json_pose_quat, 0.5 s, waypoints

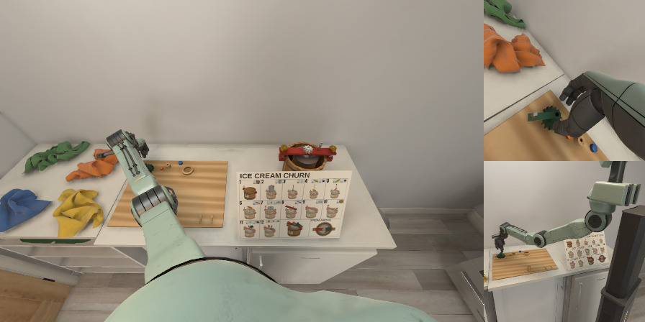R 880 160 91, -1 0 -100, 99 -12 -1, 50, tips 19 21 149, 31 91 150, 8 90 150, -13 48 79. Base. Head -25 49. Camera 101 -33 791, 60 -28 -75, -43 -90 0
{"arm": {"position": [0.880, 0.160, 0.091], "rotation": [0.002, -0.748, -0.664, 0.004], "gripper": 0.050, "thumb": [0.019, 0.021, 0.149], "index": [0.031, 0.091, 0.150], "middle": [0.008, 0.090, 0.150], "ring": [-0.013, 0.048, 0.079]}, "base": [0.000, 0.000, 0.000], "head": [-0.443, 0.849]}

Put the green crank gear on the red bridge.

{"arm": {"position": [0.880, 0.158, 0.083], "rotation": [0.000, -0.748, -0.663, 0.000], "gripper": 0.051, "middle": [0.008, 0.091, 0.150], "ring": [-0.013, 0.049, 0.079]}, "head": [-0.442, 0.849]}
